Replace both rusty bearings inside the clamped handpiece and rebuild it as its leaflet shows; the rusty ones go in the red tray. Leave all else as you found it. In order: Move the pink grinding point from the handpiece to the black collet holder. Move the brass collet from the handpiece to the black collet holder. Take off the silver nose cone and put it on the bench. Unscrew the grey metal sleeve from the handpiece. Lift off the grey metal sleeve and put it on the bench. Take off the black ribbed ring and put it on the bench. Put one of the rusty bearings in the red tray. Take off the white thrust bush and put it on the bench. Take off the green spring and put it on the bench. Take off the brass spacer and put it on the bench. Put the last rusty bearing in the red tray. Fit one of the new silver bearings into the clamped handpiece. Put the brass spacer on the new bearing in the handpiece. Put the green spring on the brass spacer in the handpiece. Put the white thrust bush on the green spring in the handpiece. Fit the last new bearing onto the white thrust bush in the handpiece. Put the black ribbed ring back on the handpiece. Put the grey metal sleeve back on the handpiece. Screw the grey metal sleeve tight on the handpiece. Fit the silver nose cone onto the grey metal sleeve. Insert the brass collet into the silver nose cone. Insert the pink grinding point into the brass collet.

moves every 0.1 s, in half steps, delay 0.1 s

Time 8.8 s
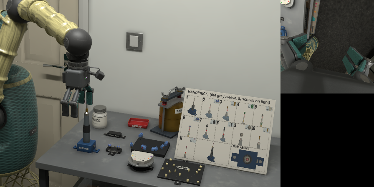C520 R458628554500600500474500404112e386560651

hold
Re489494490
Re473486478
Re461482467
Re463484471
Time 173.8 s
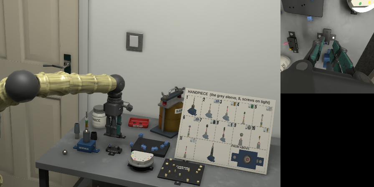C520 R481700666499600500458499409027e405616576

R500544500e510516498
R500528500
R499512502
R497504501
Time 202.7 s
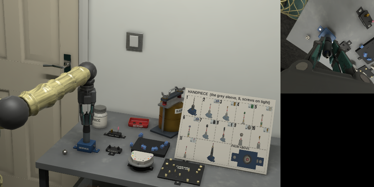C520 R450685667500600500599500511024e400633558

R500502500500606500500e493480505
R500502500498606499500
R500502500499604502500e492478507
R500502500500604500500
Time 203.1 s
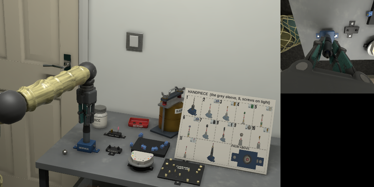C520 R449686668500600500578500438024e398628559

R500502500500604500500e492476507
R500502500500606500500
R500502500500606500500e489474508
R500502500500606500500e490476511
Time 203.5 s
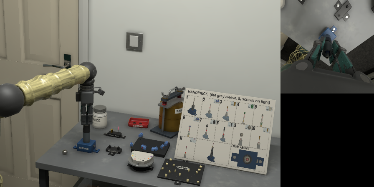C520 R449686668500600501512500401024e396623560

R500502500500606500500e490474511
R500502500500604500500
R500502500500604500500e487470512
R500502500500606500500
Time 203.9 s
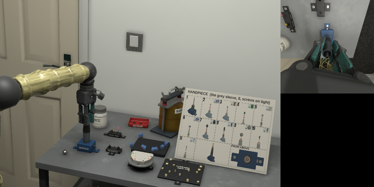C520 R449686668500600501439501421024e393617562

R500502500500606500500e486466515
R500502500498604499500e487466518
R500502500497600501500
R500502500500566500500e489476513
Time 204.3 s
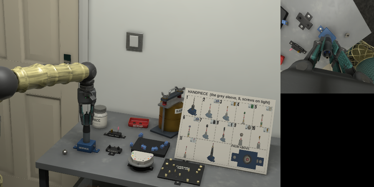C520 R449686668500600500401500487024e390610565

R500502500500526500500
hold
hold
R499500502500500500500
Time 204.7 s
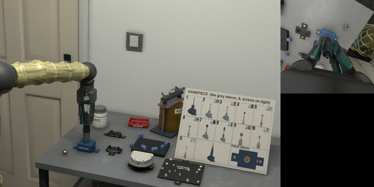C520 R450686668500600500401500517024e389606566

hold
hold
hold
R499500502500500500500
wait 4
R500500500500458500515
R500502500500418500500e514532485
R500502500500400500500
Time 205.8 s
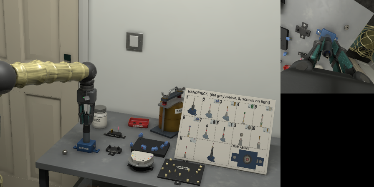C520 R449686668500600500400500506028e389607566

R501502498500398500500e519538485
R499498502500396500500e519538485
R499500502499394502500
R500500500499396502500e515532492
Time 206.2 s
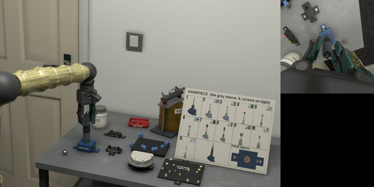C520 R450686668500600500423500436039e393615562

R500500500500394500500
R500500500500394500500e513532488
R499500502500394500500
R499500502500396500500e513530493
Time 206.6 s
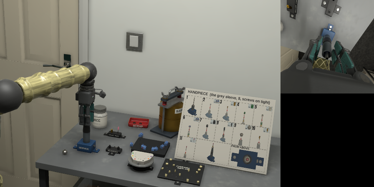C520 R450686667500600500491500400039e396622560

R499500502500394500500
R500500500500396500500e512528495
R500500500500394500500
R499500502500396500500e512526495
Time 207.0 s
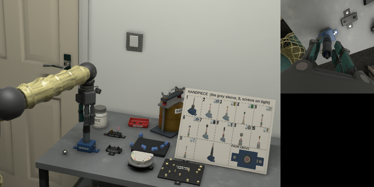C520 R450686668500600500564500423039e398627559

R499500502500396500500
R499500502499394502500e511524496
R499500502499394502500
R499500502500396500500e510524498
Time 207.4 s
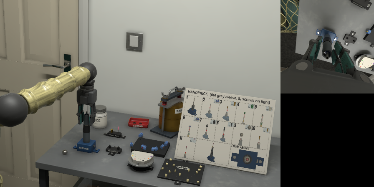C520 R450686668500600500600500490039e400632558

R500500500500396500500
R500500500500396500500e508522497
R499498502500394500500
R499500502500394500500e508522497
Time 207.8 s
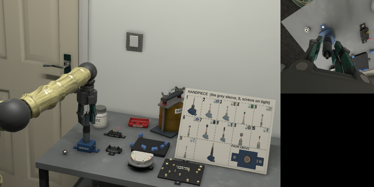C520 R450686668500600500578500563039e402637558

R500500500500398500476
R500502500500428500500
hold
R499498502500528500500e500500500
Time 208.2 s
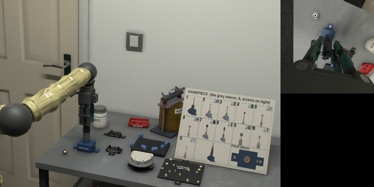C520 R450686668500600500520500598025e403640557

R500498500500576500500
R500498500500600500500e495484502
R499498502500606500500
R499498502500606500500e492478503
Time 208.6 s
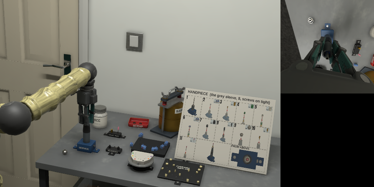C520 R450686668500600500559500581024e403639557

R499498502500606500500
R500498500500606500500e492480503
R500498500498606499500
R500498500498606499500e493478505
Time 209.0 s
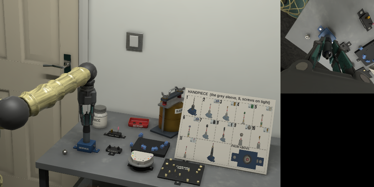C520 R450686668500600500599500515024e401634558

R500498500498606499500
R500498500500606500500e491478504
R500498500498606499500
R500498500498606499500e492476507
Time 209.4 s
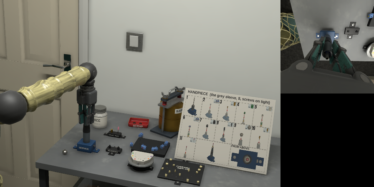C520 R449686668500600500581500441024e399629559

R500498500498606499500
R500498500500606500500e488474505
R500498500498606499500
R500498500498606499500e488472510
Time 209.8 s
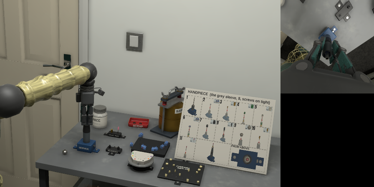C520 R449686668500600500505500400024e396622560

R500498500498606499500
R500498500498606499500e488470510
R500498500498606499500
R500498500498606499500e485466513
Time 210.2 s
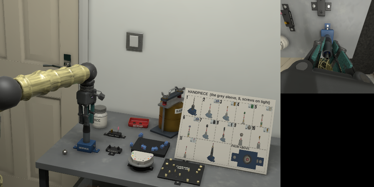C520 R449686668500600500441500419024e394618562

R500498500498606499500
R500496500500606500500e483464516
R500496500498604499500e484464514
R500496500498570499500
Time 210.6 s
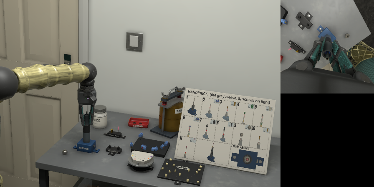C520 R450686668500600500401500485024e390610564

R500496500498530499500
hold
R500496500500500500500
R500496500500496500515
